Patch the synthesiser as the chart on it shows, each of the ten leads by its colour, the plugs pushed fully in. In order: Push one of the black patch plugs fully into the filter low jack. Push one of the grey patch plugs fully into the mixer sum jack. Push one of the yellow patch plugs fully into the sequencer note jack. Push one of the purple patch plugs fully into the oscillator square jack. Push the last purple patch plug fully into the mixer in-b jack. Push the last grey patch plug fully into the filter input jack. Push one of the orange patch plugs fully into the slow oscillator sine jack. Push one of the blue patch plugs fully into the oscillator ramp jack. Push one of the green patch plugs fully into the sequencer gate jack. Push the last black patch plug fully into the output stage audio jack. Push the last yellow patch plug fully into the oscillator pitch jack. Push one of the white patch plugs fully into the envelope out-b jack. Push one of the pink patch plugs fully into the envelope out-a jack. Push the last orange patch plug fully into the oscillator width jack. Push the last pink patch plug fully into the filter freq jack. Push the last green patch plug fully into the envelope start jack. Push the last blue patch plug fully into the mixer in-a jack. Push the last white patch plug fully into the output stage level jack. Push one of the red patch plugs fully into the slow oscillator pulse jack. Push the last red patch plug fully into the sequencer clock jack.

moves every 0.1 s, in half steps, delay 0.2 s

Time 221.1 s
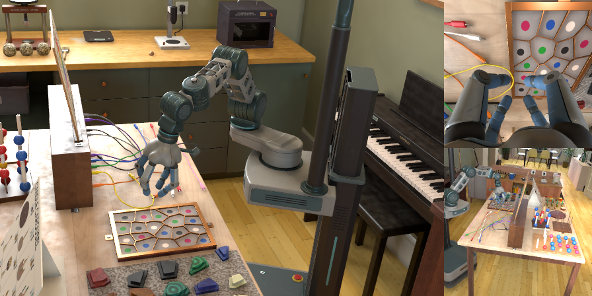C527 R463706585477597493454483413046t500466658i531500657m500532657r468500657e515628649

Ri501500500
R500500500
R499498503t500507500i493500500m500494500r506500500
R490496520501506502500t500513500i487500500m500487500r512500500
R481492543499516504500t500512500i487500500r512500500
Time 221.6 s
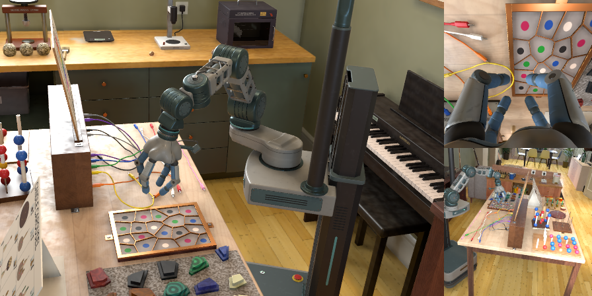C527 R463704585477597493454483413050t500465658i535500658m500534658r466500657e515627649

R471486569498526507500t500503499i495500499m500495499r504500499
R463482587499532509500t500508497i488500495m500488495r512500496
R460482597501534508500t500504499i495500498m500495498r504500499
R457482595501534508500t500509497i488500495m500488495r511500495
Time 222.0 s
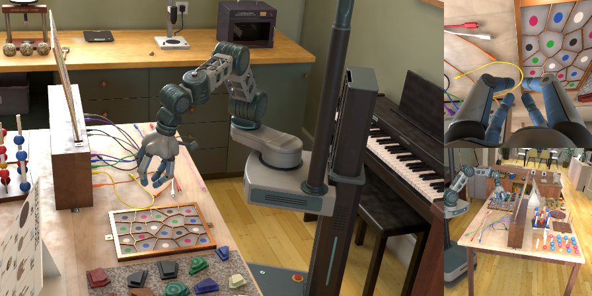C527 R459702593474596495446481418026t500477658i523500658m500523658r476500657e516625654

R457482595501536510500t500511495i484500492m500484492r516500492
R458482597501536510500t500496502i505500503m500505503r496500503
R457486595501536510500i510500505
R452490593503536509500
